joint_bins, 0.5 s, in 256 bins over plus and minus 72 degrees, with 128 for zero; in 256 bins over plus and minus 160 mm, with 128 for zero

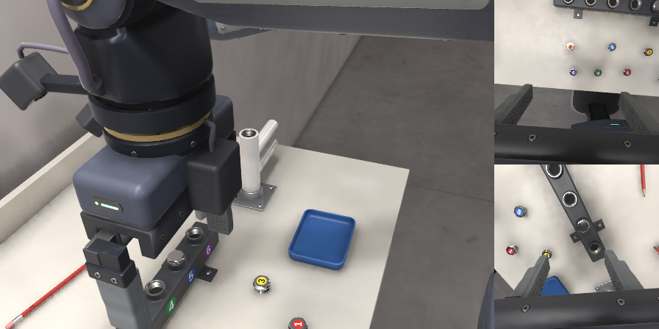R joints -43 59 -31 55 7 79 134, 560 38 164, 0 -1 -100, 92 -38 0, 70. L joints -15 12 -6 88 -19 83 12, 433 234 275, 0 0 -100, 0 -100 0, 110. Torso joints 517. Camera 284 437 540, 34 -74 -58, -92 -39 -4

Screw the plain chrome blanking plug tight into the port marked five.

done
